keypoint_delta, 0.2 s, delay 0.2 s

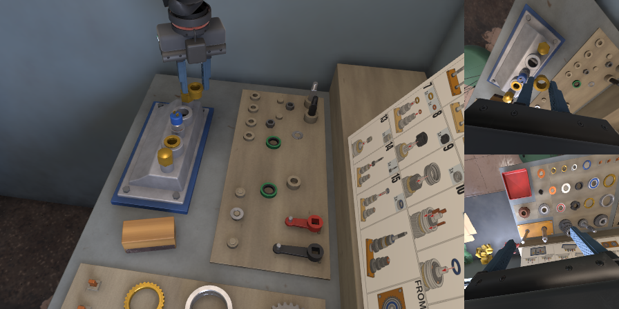R -91 200 -212, 0 100 0, 6 0 100, 110. L -62 439 556, 0 100 0, 96 0 27, 31. Base. Camera 601, 2 76 65, 100 -2 0

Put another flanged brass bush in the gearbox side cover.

R501500500 L471528509468499493529499506 B500500500
